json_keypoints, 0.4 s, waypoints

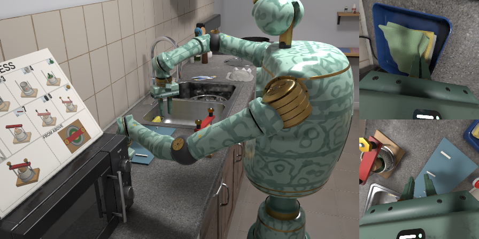R 485 -188 185, 0 0 -100, 78 62 0, 25. L 643 70 42, 41 -4 -91, -90 10 -42, 3. Base. Camera 128 1126 726, 20 -90 -39, -98 -21 -4
{"right": {"points": [484.5, -187.7, 305.4, 466.9, -201.8, 185.4, 502.4, -173.4, 185.4]}, "left": {"points": [592.9, 74.8, 150.8, 632.4, 70.9, 37.0, 652.8, 68.7, 46.4]}, "base": [0.0, 0.0, 0.000]}

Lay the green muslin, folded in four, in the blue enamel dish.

{"right": {"points": [484.4, -187.6, 305.5, 466.8, -201.8, 185.4, 502.3, -173.3, 185.5]}, "left": {"points": [592.5, 74.8, 149.0, 633.0, 70.7, 35.7, 651.1, 68.8, 44.0]}, "base": [0.0, -0.1, 0.000]}
